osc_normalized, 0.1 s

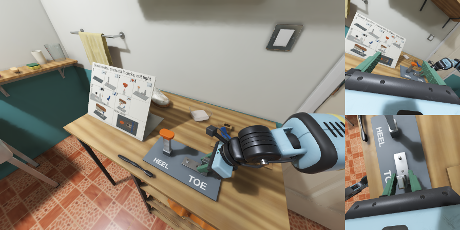R 432 -135 49, 27 41 -87, 83 -56 -1, 32. L 403 338 293, 76 -65 -7, -61 -74 26, 110. Base. Camera 217 -7 467, 77 -7 -64, -8 -100 0

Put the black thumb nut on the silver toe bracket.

[-0.006, -0.011, 0.073, 0.000, 0.000, 0.000, 0.42, 0.000, 0.000, 0.000, 0.000, 0.000, 0.000, -1.00, 0.000, 0.000, 0.000]
